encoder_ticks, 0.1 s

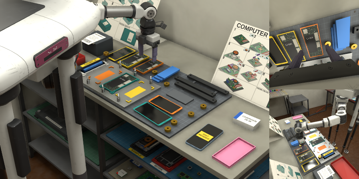R joints -35 99 101 76 78 82 -23, 849 -25 931, -1 0 -100, -29 -96 0, 75. Torso joints 672. Base. Camera -774 -891 1929, 73 42 -54, 49 -87 -2
1651,3171,3198,2913,2941,2978,1790,75,672,0,0,2048

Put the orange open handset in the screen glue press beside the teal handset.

1667,3151,3212,2889,2957,2959,1797,75,672,0,0,2048
